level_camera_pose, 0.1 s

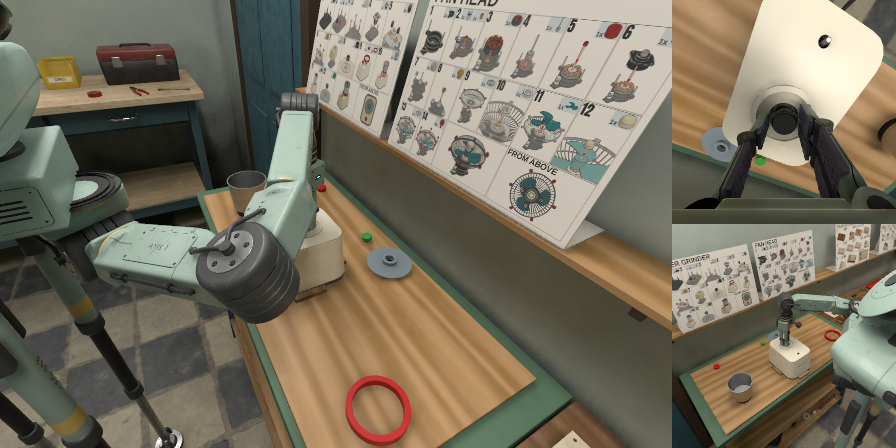R -62 446 643, 0 100 0, -82 0 58, 38. Base. Camera 615, 2 58 81, 100 -3 0
R485611411500600500418500558038 B500500500

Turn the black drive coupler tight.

R485612411500600500418500558024
